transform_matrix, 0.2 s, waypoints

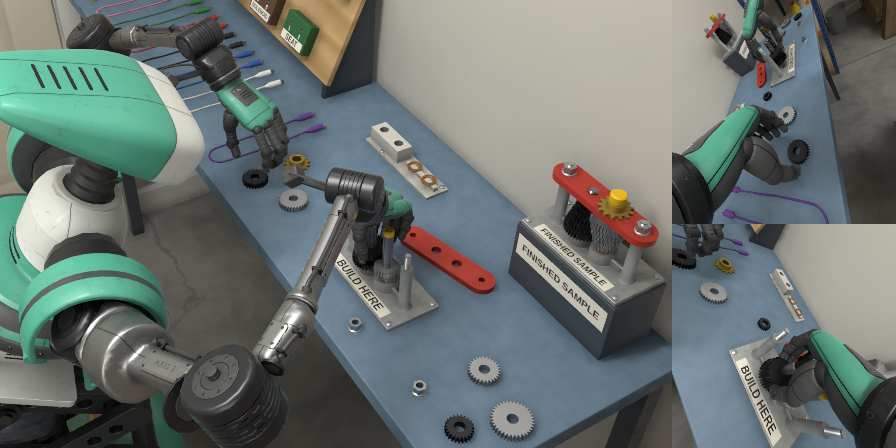R 564 -130 64, 1 1 -100, 67 74 1, 42, tips 15 17 124, 21 75 125, 4 74 125, -12 68 122, -27 70 110. L 442 146 52, 2 -3 -100, -59 80 -4, 56, tips 15 -11 124, 21 -82 126, 4 -82 125, -12 -83 122, -27 -85 109. Base. Camera 206 -1052 1001, 23 70 -67, 95 -31 1
right matrix: -0.741 0.671 0.009 0.564 0.671 0.741 0.008 -0.130 -0.002 0.012 -1.000 0.064; gripper: 0.042; thumb: 0.015 0.017 0.124; index: 0.021 0.075 0.125; middle: 0.004 0.074 0.125; ring: -0.012 0.068 0.122; little: -0.027 0.070 0.110
left matrix: -0.804 -0.595 0.018 0.442 -0.595 0.803 -0.030 0.146 0.003 -0.035 -0.999 0.052; gripper: 0.056; thumb: 0.015 -0.011 0.124; index: 0.021 -0.082 0.126; middle: 0.004 -0.082 0.125; ring: -0.012 -0.083 0.122; little: -0.027 -0.085 0.109
base: 0.000 0.000 0.000

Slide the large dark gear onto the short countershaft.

right matrix: -0.741 0.672 0.009 0.564 0.672 0.741 0.007 -0.130 -0.002 0.012 -1.000 0.058; gripper: 0.027; thumb: 0.016 0.032 0.121; index: 0.021 0.065 0.124; middle: 0.004 0.069 0.124
left matrix: -0.804 -0.595 0.019 0.442 -0.595 0.803 -0.030 0.146 0.003 -0.036 -0.999 0.052; gripper: 0.057; little: -0.027 -0.084 0.109
